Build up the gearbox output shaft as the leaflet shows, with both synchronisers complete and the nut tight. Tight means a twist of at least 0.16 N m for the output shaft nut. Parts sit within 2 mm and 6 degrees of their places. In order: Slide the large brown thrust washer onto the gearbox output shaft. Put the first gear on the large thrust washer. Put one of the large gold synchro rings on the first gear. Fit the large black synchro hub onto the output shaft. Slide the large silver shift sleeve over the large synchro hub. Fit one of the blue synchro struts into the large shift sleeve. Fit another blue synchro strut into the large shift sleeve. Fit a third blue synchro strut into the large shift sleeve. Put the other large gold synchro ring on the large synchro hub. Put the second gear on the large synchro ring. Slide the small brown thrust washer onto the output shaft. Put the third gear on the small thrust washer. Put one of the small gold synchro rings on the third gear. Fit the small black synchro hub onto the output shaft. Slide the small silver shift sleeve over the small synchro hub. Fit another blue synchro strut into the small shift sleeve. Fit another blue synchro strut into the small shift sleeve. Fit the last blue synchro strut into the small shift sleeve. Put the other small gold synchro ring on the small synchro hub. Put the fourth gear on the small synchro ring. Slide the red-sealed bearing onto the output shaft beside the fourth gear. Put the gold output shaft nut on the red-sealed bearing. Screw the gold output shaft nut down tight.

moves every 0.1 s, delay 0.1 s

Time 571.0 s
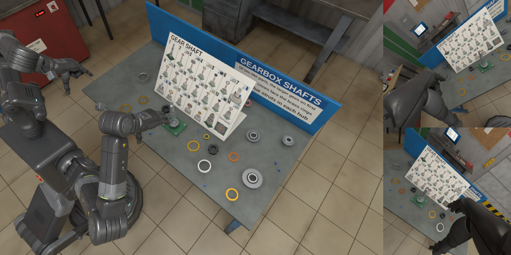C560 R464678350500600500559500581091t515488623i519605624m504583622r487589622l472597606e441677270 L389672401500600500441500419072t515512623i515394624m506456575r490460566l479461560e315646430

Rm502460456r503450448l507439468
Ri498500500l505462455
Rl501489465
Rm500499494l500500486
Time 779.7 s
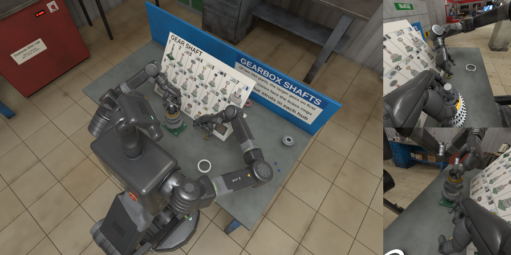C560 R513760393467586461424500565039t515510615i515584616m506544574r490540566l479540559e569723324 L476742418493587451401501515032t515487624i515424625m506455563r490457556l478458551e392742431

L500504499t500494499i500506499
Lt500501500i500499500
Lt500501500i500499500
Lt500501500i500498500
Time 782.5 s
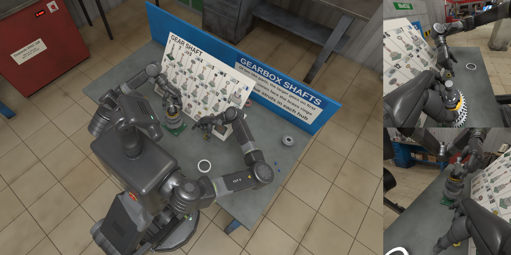C560 R514761389467586461424500565061t515494625i515597626m506544574r490540566l479540559e571724317 L476742420492587451401501516046t515495624i515411625m506456574r490460566l478461559e394741432

R513512449 L504493532
R514512445501500500500 L499492532
R513511449e506494449 L487489521
R511509458t500501499 L475486508
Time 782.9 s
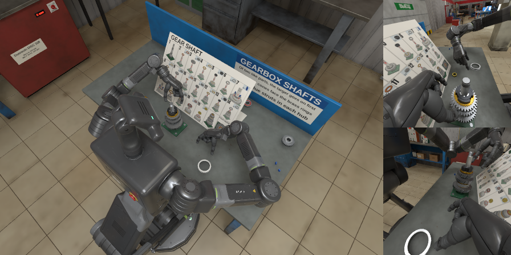C560 R520766369467586462424499565057t515497625i515595625m506544574r490540566l479540559e575724296 L477739433492586450401501517046t515495624i515411625m506456574r490460566l478461559e396737435

R507506469500499500500t500502500i500496500 L469484499
R504504478i500501500 L469484494
R502502489i500501500 L472491490
L474500487
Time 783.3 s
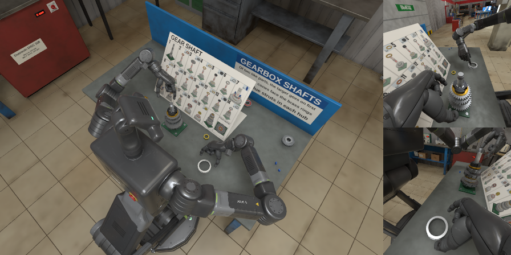C560 R523769357467587462423499564055t515499625i515594625m506544574r490540566l479540559e575722287 L465733432492587451401501517046t515495624i515411625m506456574r490460566l478461559e386734434

L471508483
R500499500 L466512480
L466513479
L470511481e465498477
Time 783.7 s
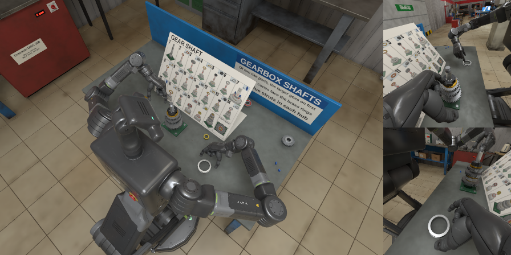C560 R523769357467586462423499564055t515499625i515595625m506544574r490540566l479540559e575722287 L453737426492587451401501516046t515495624i515411625m506456574r490460566l478461559e370733426

L477509486
L485506491
L493503495
hold
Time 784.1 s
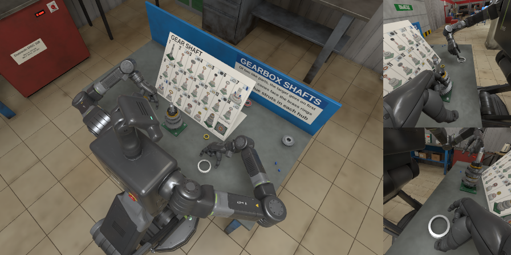C560 R523769357467586462423499564055t515499625i515595625m506544574r490540566l479540559e575722287 L445740420492587451401501517046t515495624i515411625m506456574r490460566l478461559e363733420

L500499499
hold
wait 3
R500500501 L500500501
hold
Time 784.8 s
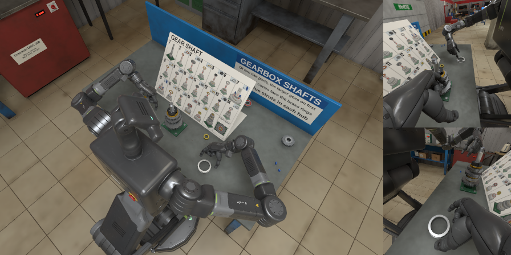C560 R523769357467586462423499564055t515499625i515595625m506544574r490540566l479540559e575722287 L444740420492587451401501517046t515495624i515411625m506456574r490460566l478461559e363733420

hold
hold
R496504497
R492509495
R489515494
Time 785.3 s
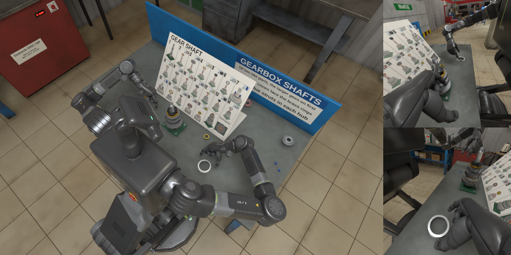C560 R522770357467586462423499564055t515499625i515595625m506544574r490540566l479540559e575723287 L444741420492587451401501517046t515495624i515411625m506456574r490460566l478461559e363733420

R489518494
R491518496
R496515497
R499510499
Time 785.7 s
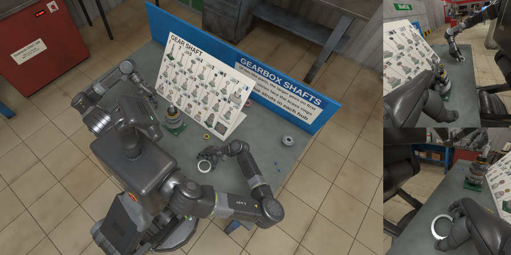C560 R518777355467586462423499564055t515499625i515595625m506544574r490540566l479540559e574726286 L444741420492587451401501517046t515495624i515411625m506456574r490460566l478461559e363733420

R500507499
R500504500500500499500
hold
hold
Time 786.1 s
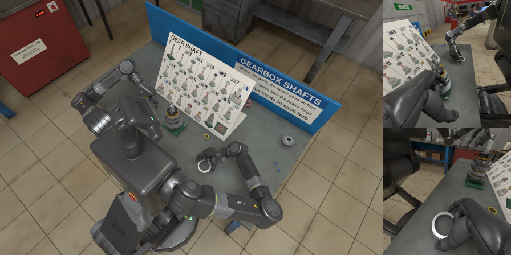C560 R518780355468587462423500564055t515499625i515595625m506544574r490540566l479540559e573727287 L444740420492587451401501517046t515495624i515411625m506456574r490460566l478461559e363733420

Rt500501500i500497500
Rt500507500i500492500
Rt500511500i500488500
Rt500510500i500495500
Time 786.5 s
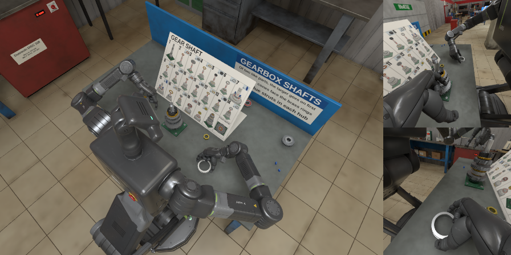C560 R518780355468587462423500564046t515504625i515587625m506544574r490540566l479540559e573727287 L444741420492587451401501517046t515495624i515411625m506456574r490460566l478461559e363733420

Rt500497500
Rt500505500i501492500r500500499
Rt500513500i501483500m500500497r500500497l500500498
Rt501521499i502479498
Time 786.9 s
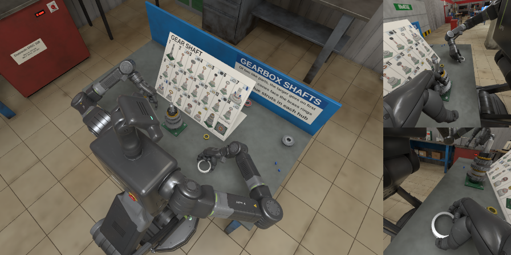C560 R518780355468587462423500564044t515505625i515585626m506544573r490540565l479540559e573727287 L444741420492587451401501517046t515495624i515411625m506456574r490460566l478461559e363733420

Ri501481498m500500497r500500497l501500497
Rt501522498i501481497m500500497r500500497
Ri501481498m500500497r500500497l501501498
Rm500500497r500500497l500500498
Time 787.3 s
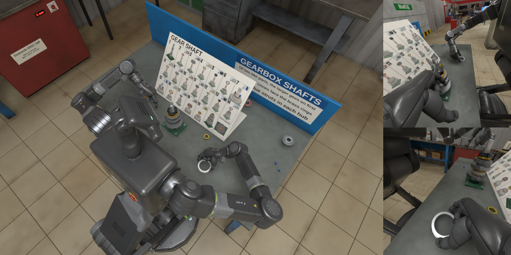C560 R518780355468587462423500564043t515506625i515584625m506544568r490540561l479540555e573727287 L444741420492587451401501517046t515495624i515411625m506456574r490460566l478461559e363733420

hold
Rm500500497r500501497l500500498
R500497500
R500495500
R500491500m500501498r500501498l500501498
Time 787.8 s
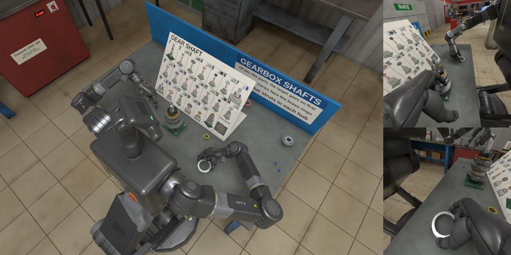C560 R518779355468587462423500564043t515506625i514584625m506544565r490541558l479540553e573727287 L444741420492587451401501517046t515495624i515411625m506456574r490460566l478461559e363733420

R500487500
R497481504
R493474511m500500499r499501499l500501499
R487468520
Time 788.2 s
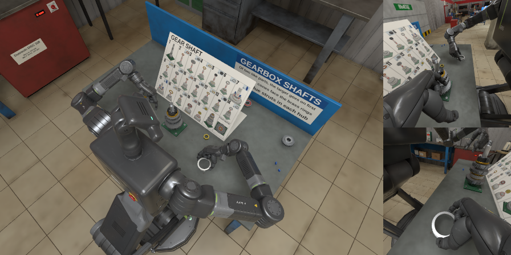C560 R517773357468587462423500564043t515506625i515584625m506545563r490541556l478541551e574725288 L444740420492587451401501517046t515495624i515411625m506456574r490460566l478461559e363733420

R482463529 L500500500
R477459535e503492543
R475456539e501488549
R475456539e498486551
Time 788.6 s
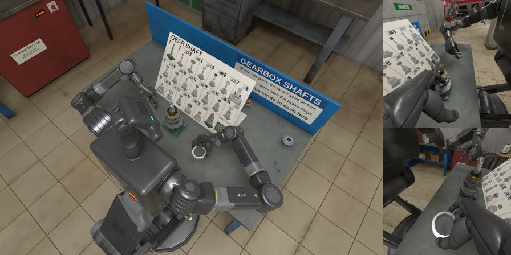C560 R508757370468587462423500564043t515506625i515584625m506545563r490542556l478542551e575722304 L444741420492587451401501517046t515495624i515411625m506456574r490460566l478461559e363733420

R475456539e495485551
R475456538e492483551
R474455538e489480550
R475456538e485478549
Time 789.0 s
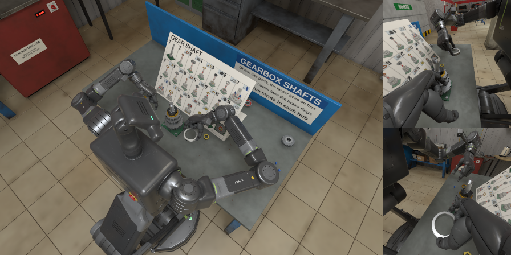C560 R498740386468587461423500564043t515506625i515584625m506545563r490542556l478542551e571715325 L444741421492586450401501517046t515495624i515411625m506456574r490460566l478461559e363734420

R475456538e482476548
R475457538e479475545
R475459539e475474544
R474466539e471476542
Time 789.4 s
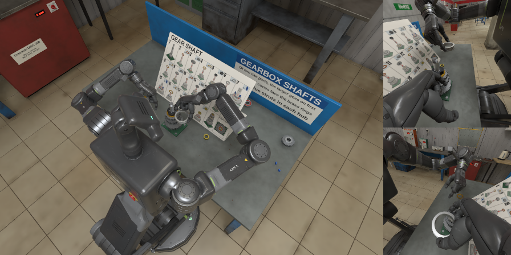C560 R487723402468586461423500564043t515506625i515584625m506545563r490542556l478542551e562705344 L444741421492587450401501517046t515495624i515411625m506456574r490460566l478461559e363734420

R473480539e469483538
R476493536e470491532
R481505528e476500522
R489513518e484504514
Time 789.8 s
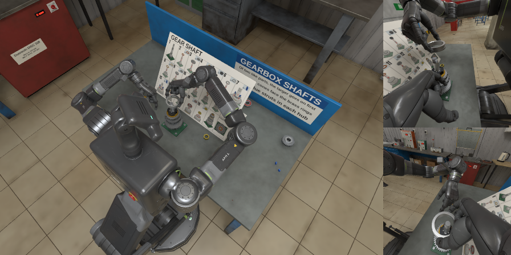C560 R477719417468586461423500564043t515506625i515584625m506545563r490542556l478542551e551700357 L444741421492586450401501517046t515495624i515411625m506456574r490460566l478461559e363734420

R495515507e493507505
R499512501e498506501
hold
hold
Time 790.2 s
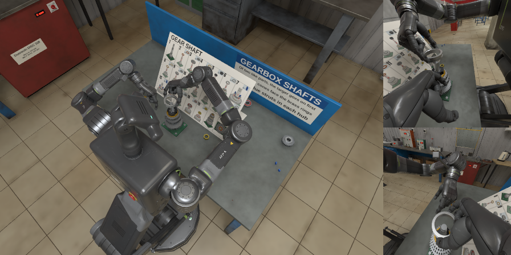C560 R476724419468586462423500564043t515506625i515584625m506545563r490542556l478542551e549703358 L444741421492587451401501517046t515495624i515411625m506456574r490460566l478461559e363733420

hold
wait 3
R501498498
Rt503521499r500501500
R500498498
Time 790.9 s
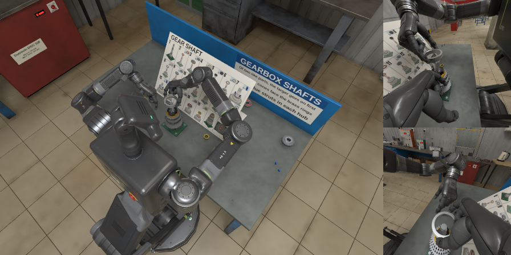C560 R476724419468587462423500564043t515506625i515584625m506545563r490542556l478542551e549703358 L444741421492586450401501517046t515495624i515411625m506456574r490460566l478461559e363734420

hold
hold
R500506498
R500515497
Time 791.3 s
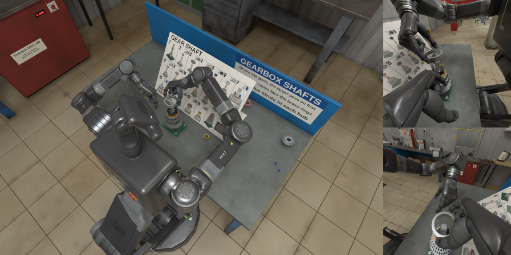C560 R476724419468587462423500564043t516506625i515584625m506545563r490543556l478542551e549703358 L444741421492586450401501517046t515495624i515411625m506456574r490460566l478461559e363733420

R500525497t500521498
R500529498
R500526499
R500519499
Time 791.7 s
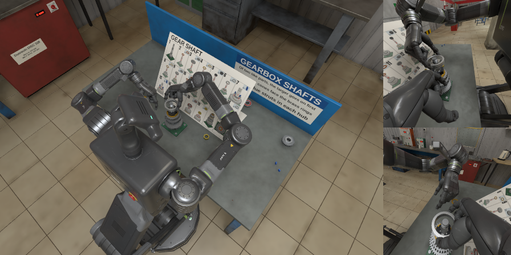C560 R476734418468587462423500564043t515506625i515584625m506545563r490543556l478542551e549710357 L444741421492586450401501517046t515495624i515411625m506456574r490460566l478461559e363734420

R500513499
R500509498
R500507498
R500505499
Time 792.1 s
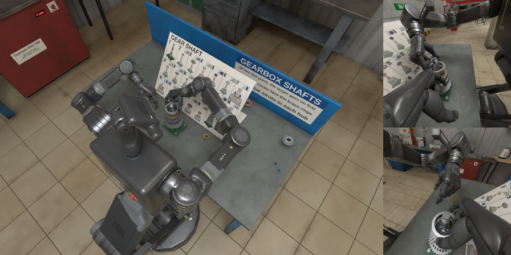C560 R476740418468587462423500564043t515506625i515584625m506545563r490543556l478542551e549713356 L444741421492587450401501517046t515495624i515411625m506456574r490460566l478461559e363734420

R500503499
hold
hold
hold
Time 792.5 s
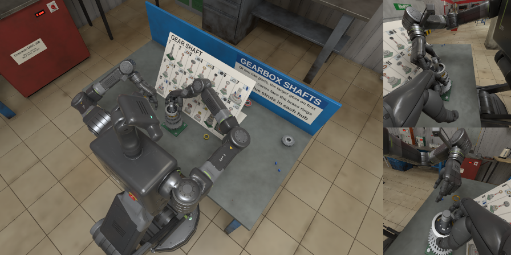C560 R476742418468587462423500564043t515506625i515584625m506545563r490543556l478542551e549713356 L444741421492586450401501517046t515495624i515411625m506456574r490460566l478461559e363734420

R501502499e500499500
R501506499e500501500
R500507499e499503500
R500506498t501516499i501485499e499503500
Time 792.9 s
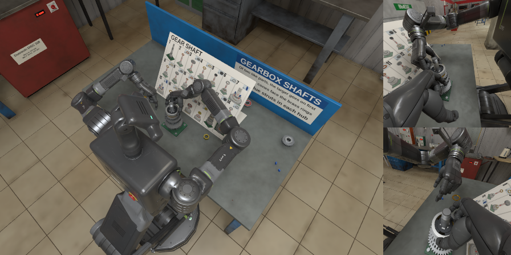C560 R476744418468587462423500564043t515506625i515584625m506545563r490543556l478542551e549714356 L444741421492586450401501517046t515495624i515411625m506456574r490460566l478461559e363734420

R500503498t500505500i500495500
Rt500499500i500501500
Rt500499500i500501500
Rt500498500i500501500
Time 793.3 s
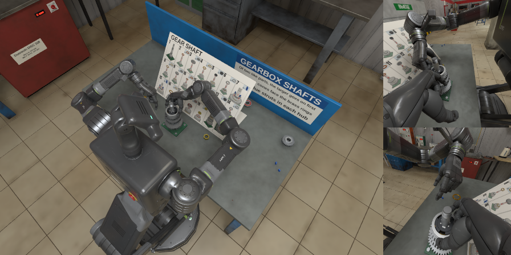C560 R476745418468587462423500564047t515504624i514587625m506545563r490543556l478542551e549714356 L444741421492587450401501517046t515495624i515411625m506456574r490460566l478461559e363733420

Rt500498500i500502500
Rt500495500i500507500m500500502r500499501l500499501
Rt500492500i501510500m500499506r500497503
Rt500495500m500500506r500498506l501498505
Rm500500506r500499504l501499504
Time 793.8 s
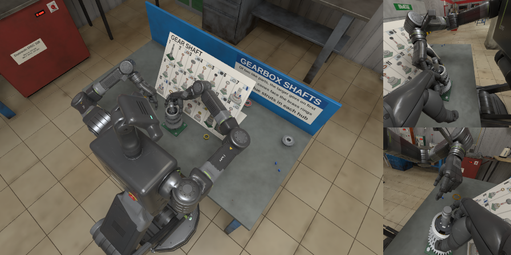C560 R476745418468587462423500564058t515497624i515596625m506544568r490540559l478541552e549714356 L444741421492586450401501517046t515495624i515411625m506456574r490460566l478461559e363733420

R500499499m500500505r500500503l501499506
Rm500499504r500500502
Rr500500502l500499504
Rm500500502r500500502l500500502
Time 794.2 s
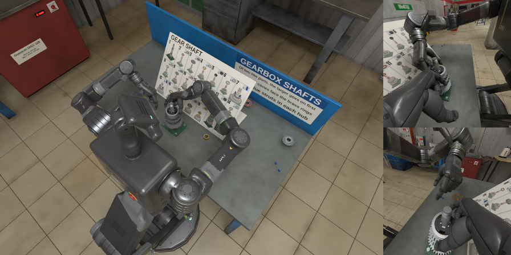C560 R476745418468587462423500564058t515497624i515597625m506543573r490540563l478539559e549714356 L444741421492586450401501517046t515495624i515411625m506456574r490460566l478461559e363733420

Rm500500501r500500502
Rr500500502
R501495500r500500502
R504489503
R510487510
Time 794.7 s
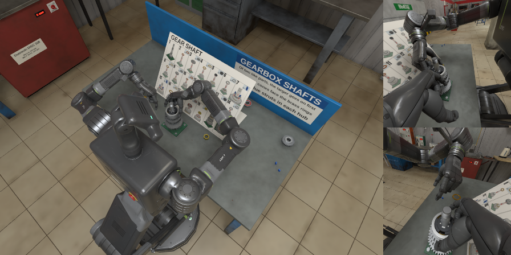C560 R476743419468587462423500564058t515497624i515597625m506543574r490540566l478539560e549714356 L444741421492587450401501517046t515495624i515411625m506456574r490460566l478461559e363733420

R518490519
R525494523
R530494521500501500500
R533495507501503500500t500505500i500494500
